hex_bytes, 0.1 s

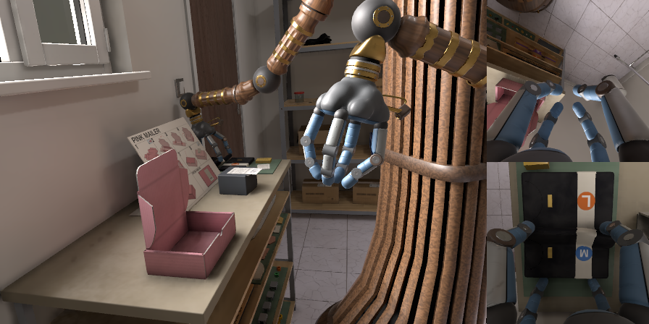R -180 411 1688, 28 96 -7, -84 21 -50, 155, tips 0 -96 180, 93 -1 181, -1 80 180, -79 0 180. L 153 213 672, -30 95 -9, 83 22 -51, 36, tips 0 28 179, 28 0 179, 0 -28 178, -28 0 179. Base. Camera 454, -2 25 97, 100 8 0

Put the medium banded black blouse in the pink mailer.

81D7E98078108108004EC800800800800800800800800800800800800800800800800800800D0C800800800800800800800800800800800800800800800
